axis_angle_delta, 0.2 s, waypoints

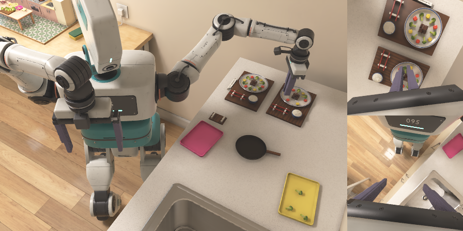R 372 5 278, 0 0 -100, 0 100 0, 128. L -81 713 51, 0 0 -100, -100 7 0, 12. Base. Camera 929 210 991, -68 1 -73, 2 100 0

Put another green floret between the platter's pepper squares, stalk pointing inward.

left position: 0.0 0.0 -0.2; rotation: 0.04 0.11 -0.99 0.3; gripper: 1.1
base: 0.0 0.0 0.0
